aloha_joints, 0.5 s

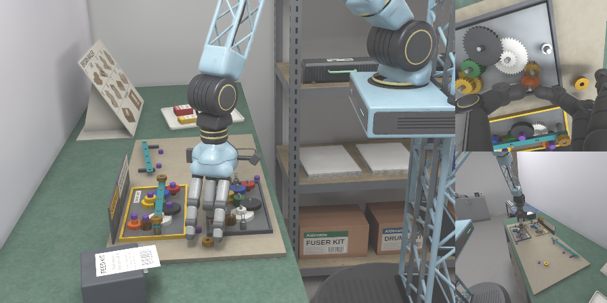R joints -30 40 13 111 -15 29 -27, 530 398 41, 0 2 -100, 17 98 2, 11, tips 0 -20 158, 30 110 169, 0 15 160, -30 109 169. Torso joints 521. Base. Camera 407 1512 639, 8 -92 -37, -100 -7 -3
[-0.520, 0.699, 0.224, 1.946, -0.270, 0.511, -0.467, 0.08, 0.000, -0.020, 0.158, 0.030, 0.110, 0.169, 0.000, 0.015, 0.160, -0.030, 0.109, 0.169, 0.521, 0.000, 0.000, 0.000]

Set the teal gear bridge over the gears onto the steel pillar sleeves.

[-0.427, 0.594, 0.209, 2.048, -0.223, 0.504, -0.449, 0.15, 0.000, -0.024, 0.158, 0.030, 0.124, 0.157, 0.000, 0.022, 0.160, -0.030, 0.124, 0.158, 0.521, 0.000, 0.000, 0.000]
